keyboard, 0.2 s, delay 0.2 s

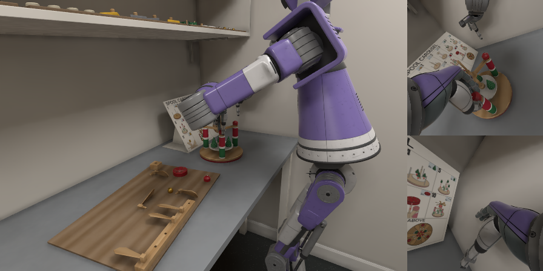R 184 328 1429, -5 91 42, -12 -42 90, 96, tips 15 -12 123, 21 106 124, 4 106 125, -13 107 122. L 72 346 1043, 2 100 0, 8 0 -100, 20, tips 17 -30 124, 24 -64 125, 6 -67 125, -10 -40 64. Base. Camera 501, -1 33 94, 100 4 0

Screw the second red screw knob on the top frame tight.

L> a1 e18 x16 thumb 0 -4 -1 index 0 2 0 middle 0 1 0 ring 0 0 -2
